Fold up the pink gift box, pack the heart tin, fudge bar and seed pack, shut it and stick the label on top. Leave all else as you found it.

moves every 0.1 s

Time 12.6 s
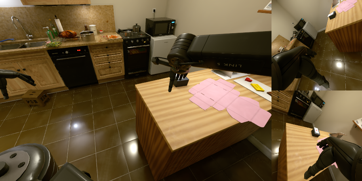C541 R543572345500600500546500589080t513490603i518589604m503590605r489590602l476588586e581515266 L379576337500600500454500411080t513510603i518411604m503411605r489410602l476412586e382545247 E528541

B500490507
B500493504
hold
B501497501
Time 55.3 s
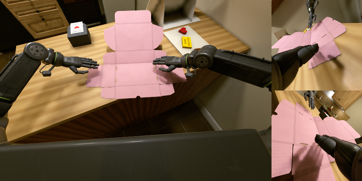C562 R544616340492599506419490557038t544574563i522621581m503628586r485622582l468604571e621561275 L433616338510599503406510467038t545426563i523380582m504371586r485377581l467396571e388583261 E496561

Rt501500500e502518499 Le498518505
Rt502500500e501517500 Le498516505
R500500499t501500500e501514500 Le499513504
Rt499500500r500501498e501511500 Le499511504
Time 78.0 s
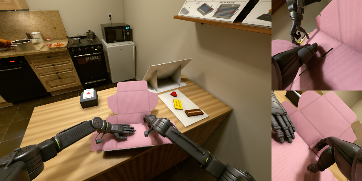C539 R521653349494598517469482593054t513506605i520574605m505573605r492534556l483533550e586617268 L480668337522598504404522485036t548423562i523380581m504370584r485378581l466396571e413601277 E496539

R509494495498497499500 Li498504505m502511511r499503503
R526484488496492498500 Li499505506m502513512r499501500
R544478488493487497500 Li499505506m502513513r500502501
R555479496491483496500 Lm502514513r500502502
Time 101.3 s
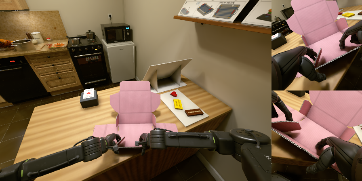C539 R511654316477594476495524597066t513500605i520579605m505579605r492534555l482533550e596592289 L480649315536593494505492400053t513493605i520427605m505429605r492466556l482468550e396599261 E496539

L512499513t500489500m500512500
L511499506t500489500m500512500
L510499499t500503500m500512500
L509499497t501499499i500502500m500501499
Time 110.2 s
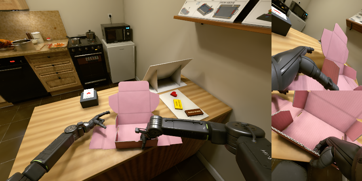C539 R512655318478585452497549587025t512520605i519559605m505557605r492534556l482533550e592589293 L458647354598519503504495400080t530526595i520393594m503389600r492469550l482468545e410612261 E496539

Rm501522503 L513503496500497500500
L523501498
Rm501523503r500498497 L531500501500499500500
L535500502
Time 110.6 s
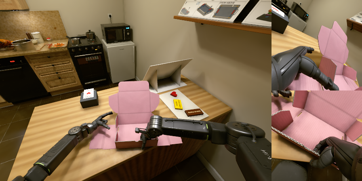C539 R512655318478585452497549587025t512520605i519559605m505557604r492534556l482533550e592589294 L465648353598519506507495400080t530526595i520393594m503389600r492469549l482468545e412615259 E496539

L536500502
Rm501524503 L536500502
L529497500
Rm501525503 L518492496
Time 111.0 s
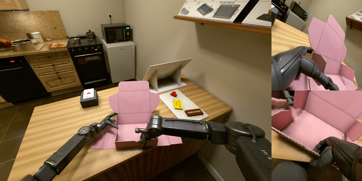C539 R512655318478585452497549587025t512520605i519559605m505557605r492534556l482533550e592589293 L476648354598519506507495400080t530526595i520392594m503389600r492469549l482468545e416617260 E496539

L507488492i501498499
L502486490i502496497
Rt500503499m501525503r500499498 L501488488
L500493485i504496497
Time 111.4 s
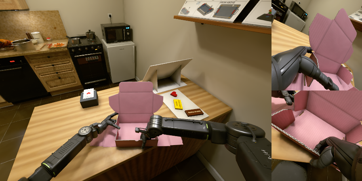C539 R512655319478585452497549587025t513521604i519559605m505558605r492534555l482533550e592589293 L478644350598519506507495400080t530526595i519390592m503389600r492469549l482468545e412615258 E496539

L501498482i504496497
Rm501525504 L500501480i505498498e490499486
R501506498t499501500 L500503483
Rr500499499 L500507489
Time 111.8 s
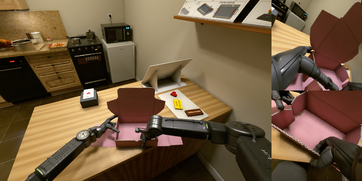C539 R512655319478585452497548587024t513522604i519559605m505559605r492534555l482533550e592589293 L478644344598519506507495400080t530526595i522388591m503389600r492469549l482468545e409615253 E496539

Rt499500500m500524503 L501509495
L501512498
Rt500500501r500499500 L501510499
Rt500500501 Li502499499
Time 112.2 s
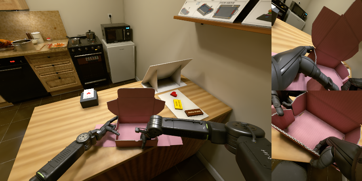C539 R512655319478585452497548587025t512521604i519559605m505559605r491533555l482533550e592589294 L478648343598518506507495400080t530526595i525388590m503389600r492469549l482468545e411617252 E496539

Lt499502499
Lt497503498i502499499
Rr501500500 Li502499499
Lt496503498i502500499
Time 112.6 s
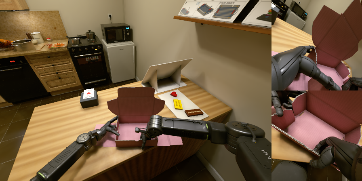C539 R512655319478585452497549587027t513519605i519559605m505559605r492533555l482533550e592589294 L478648343598519506507495400080t532528594i527387589m503389600r492469549l482468545e411617252 E496539

Lt493501500i502500499
Rr500499501 Lt492500501i502500499
Rt500502499 Lt494499502
Lt495498502
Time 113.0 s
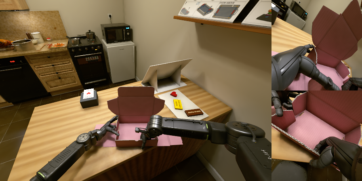C539 R512655319477585452497549587026t513520605i519559605m505559605r492534555l482533550e592589294 L478648343598519506507494400080t531527594i529386588m503389599r492469549l482468545e411617252 E496539

Lt488498503m500501500
Lt478497502
Lm501502500
Rr499500501 Lt479497501m501502501
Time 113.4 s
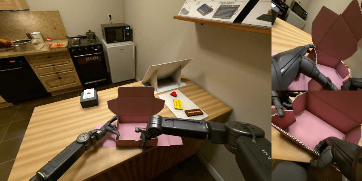C539 R512655319478585452497549587025t513521604i519559605m505559605r492534555l482533550e592589294 L478648343598518506507494400080t526526596i530386588m503389599r492469549l482468545e410617252 E496539

Rm500524503 Lt480498500
Lt480499500
Rt499500500r500499502 Lm501501502
hold
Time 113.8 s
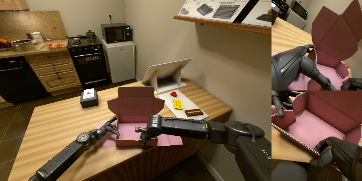C539 R512655319478585451497549587025t512521604i519559605m505559605r491534555l482533550e592589294 L478647343598519506507493400080t524526596i530386588m503389600r492469549l482468545e410617253 E496539

Rt500499501
Rt500499501
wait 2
Rm501524503
hold
R501505498t500499499i500502500m501526502
R501500499499501500500t500493499i500507500m500531500
R501492500t500492499m500533500
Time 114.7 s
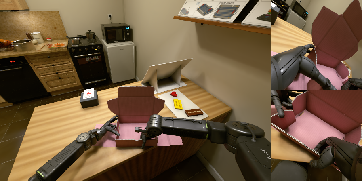C539 R512655319478584451497550587031t512517604i520561605m505561606r491534556l482533550e592589294 L478647343598519506507493401080t524526596i530386588m504389600r492469549l482468545e410616252 E496539

R501477500t500495500m500531499r501499501
R501462500
R505450498504498501500t501501500m500507499e514468506
R511446496507495501500m500482501r500500499e519462503
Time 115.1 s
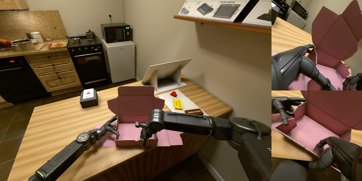C539 R512643319477585452497549587053t512513604i520566605m506591605r492533557l482533550e594583294 L478647343598519506507493401080t524527595i530386588m504389600r492469549l482468545e409616252 E496539

R520453495511491501500m500477500r499501498
R527464496512487500500m500481499
R533479498512484500500m500491499
R537490499511482499500
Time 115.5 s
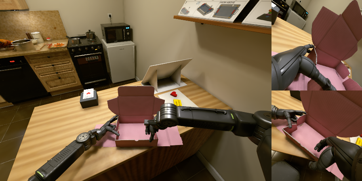C539 R521630318483591462485536592040t513513604i520566605m506567605r491534555l482533550e605573290 L478647343598519506507493401080t524526595i530386588m504389600r492469549l482468545e409616252 E496539

R539496500511482500500
R540498500511482500500
R540498500511482500500
R540499499511481499500
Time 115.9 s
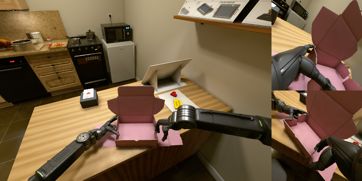C539 R535629319490595472464523590039t513513604i520566605m506566605r491534555l482533550e616569279 L478647343598519506507493401080t524526595i530386588m504389600r492469549l482468545e409616252 E496539

R541502498511482499500
R543508496511483500500
R547517494510484502500
R551525491510484502500
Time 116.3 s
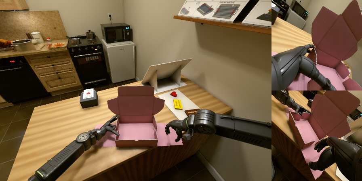C539 R550631318495598483445511583039t513513604i520566605m506566605r491534555l482533550e625566265 L478647343598519506507493401080t524526595i530386588m504389600r492469549l482468545e409616252 E496539

R553531490509485503500
R553532489509485503500
R553532489509486503500
R553532489509486502500
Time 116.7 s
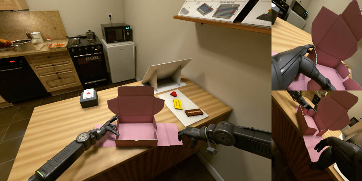C539 R569642315493599493431500572039t513513604i520566605m506566605r491534555l482533550e629563252 L478647343598519506507493401080t524526595i530386588m504389600r492469549l482468545e409616252 E496539

R554532490509486502500
R554532490509485502500
R554532490510485503500
R551530491510486503500
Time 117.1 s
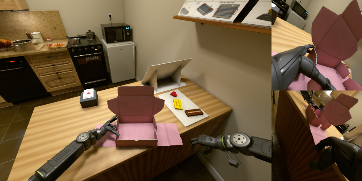C539 R588654311490600501419491558039t513513604i520566605m506566605r491534555l482533550e630563248 L478647343598519506507493401080t524526595i530386588m504389600r492469549l482468545e409616252 E496539

R535520494508490502500
hold
R503502499
hold
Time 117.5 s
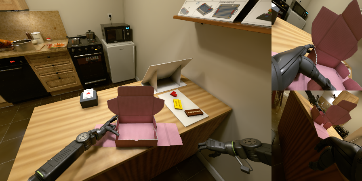C539 R597659310488599507415486550039t513513604i520566605m506566605r491534555l482533550e629565249 L478647343598519506507493401080t524527595i530386588m504389600r492469549l482468545e409616252 E496539

hold
hold
Rt499497501i500503501m500501500r500500501
Rt499490501i500511501m499507501r500498510l501498505
Rt500482500i499517500m499516501r499506532l501500522
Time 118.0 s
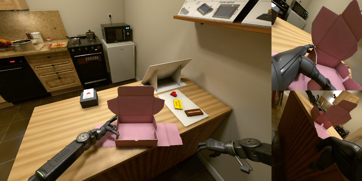C539 R597659310488599507415486550046t512510605i520570606m505568605r491533558l482532551e630565249 L478647343598519506507493401080t524527595i530386588m504389600r492469549l482468545e409616252 E496539

Rt500480499i498517499m498520500r498537545l498520538
Rm499516499r498552535l493550532
Ri499506498m499509499r499544514l494553513
Rt500497499l497533498
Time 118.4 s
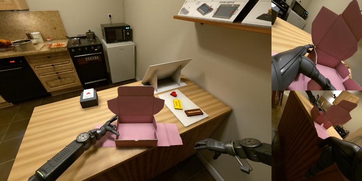C539 R597659310488599507415486550080t512490603i518587605m504588605r489578604l477574591e630565249 L478647343598519506507493401080t524527595i530386588m504389600r492469549l482468545e409616252 E496539

Rr500512498l500513495
hold
Rt513511501i501507497m500510498r500508498l499505497
Rt515519502i502512495m500513496r499512495l497504497
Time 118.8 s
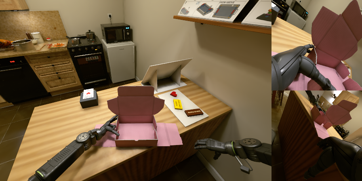C539 R597659310488599507415486550080t515492604i518590603m503592605r489591602l476588586e630565249 L478647343598519506507493401080t524527595i530386588m504389600r492469549l482468545e409616252 E496539

Rt513527502i503509496m500513496r498512495l496503498
Rt509527499i502508496m500512495r498512494l496503498
Rt507530494i501505497m500512494r498511493
Rt505529490i501506496m500512493r498511493l498504498
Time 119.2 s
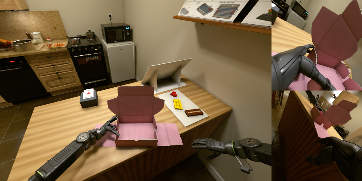C539 R597659310488599507415486550069t531524604i521603598m503609599r487606595l473589585e630565249 L478647343598519506507493401080t524527595i530386588m504389600r492469549l482468545e409616252 E496539

Rt503528487i500505497m500510494r499511492l499504497
Rt500525484m500507496r499510492
Rt498522481i500505497m500505497r499508492l499503497
Rt498519480i501504496m500504497l499503497
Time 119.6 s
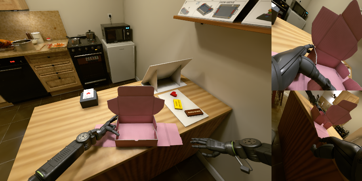C539 R597659310488599507415486550042t534558586i521606595m503620593r486619585l472594581e630565249 L478647343598519506507493401080t524527595i530386588m504389600r492469549l482468545e409616252 E496539

Rt503513484i501504496m500504497l498503497
Rt504507490i501505495m500504497r500501499
Rt506504493i501508493
Rt506503494i501509492m500503498l499504497
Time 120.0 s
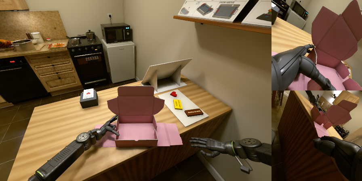C539 R597659310488599507415486550035t538570569i522613589m503625589r485622582l470595581e630565249 L478647343598519506507493401080t524527595i530386588m504389600r492469549l482468545e409616252 E496539

R498502499500501500500t505503494i501508492
R496510498500504500500m500503498l499504497
R493518496500506500500m500502498l499503497
R491525495500509500500l499503497
